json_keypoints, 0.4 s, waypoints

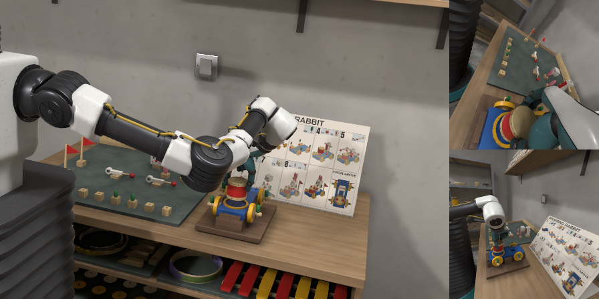R 402 -496 138, -1 0 -100, 34 94 0, 51, tips 15 14 125, 24 80 125, 6 80 125, -10 43 56, -22 42 51. Base. Camera -916 -798 690, 92 24 -32, 29 -95 9
{"arm": {"points": [402.9, -495.5, 258.3, 389.7, -529.0, 138.5, 413.5, -462.4, 138.2], "thumb": [14.8, 14.2, 124.5], "index": [23.9, 80.1, 125.3], "middle": [6.2, 79.7, 125.2], "ring": [-10.0, 42.7, 55.8], "little": [-21.9, 42.1, 50.7]}, "base": [0.0, 0.0, 0.000]}

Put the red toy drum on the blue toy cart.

{"arm": {"points": [402.3, -495.5, 250.3, 391.7, -522.0, 130.5, 410.6, -469.4, 130.2], "thumb": [17.0, 36.1, 120.5], "index": [22.6, 68.9, 123.7], "middle": [6.1, 68.4, 122.4], "ring": [-10.3, 42.1, 55.9], "little": [-21.4, 41.6, 51.0]}, "base": [0.0, -0.1, 0.000]}
